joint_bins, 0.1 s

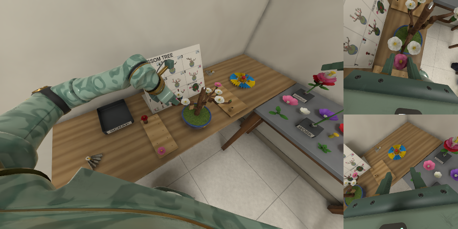R joints 97 67 -77 79 -106 60 -21, 657 -455 349, 73 19 -66, 25 -97 -1, 49. L joints 67 42 -62 124 -151 92 2, 485 94 219, 40 -38 -83, -69 -73 0, 33. Torso joints 298. Base. Head 14 54. Camera 153 18 583, 56 14 -81, 24 -97 0

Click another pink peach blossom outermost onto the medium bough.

128 128 128 128 128 128 128 114 127 128 128 128 128 127 128 74 128 128 128 128 128 128
